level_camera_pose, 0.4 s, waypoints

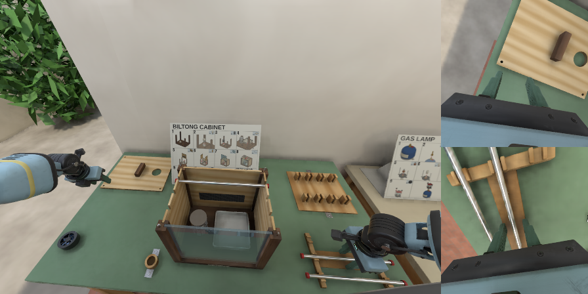R 426 638 172, 2 100 0, 7 0 100, 34. L -527 575 446, -4 92 38, 99 0 10, 50. Base. Head -6 40. Camera 660, 0 65 76, 100 0 0
R606659293502600500507500600034 L368644361496592538599500510050 B500500500 E500500

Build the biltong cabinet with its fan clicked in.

R606660293501600500506500600003 E500501
